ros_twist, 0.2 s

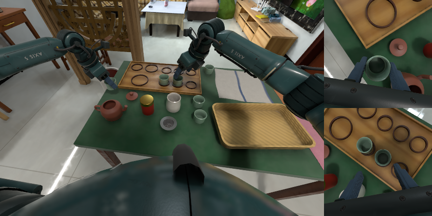R 612 -11 112, 28 31 -91, 74 -67 1, 70. L 537 301 80, 24 -24 -94, -71 -71 0, 50. Base. Head 8 50. Camera 106 11 459, 64 9 -76, 14 -99 0

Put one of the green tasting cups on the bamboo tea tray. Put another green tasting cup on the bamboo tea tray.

right_twist: {linear: {x: -0.153, y: -0.076, z: 0.001}, angular: {x: -0.01, y: 0.02, z: 0.22}}
right_gripper: {position: 0.070}
left_twist: {linear: {x: 0.011, y: -0.010, z: 0.062}, angular: {x: 0.00, y: 0.00, z: 0.00}}
left_gripper: {position: 0.047}
cmd_vel: {linear: {x: 0.000, y: 0.000}, angular: {z: 0.00}}
head: {pan: 0.00, tilt: 0.00}
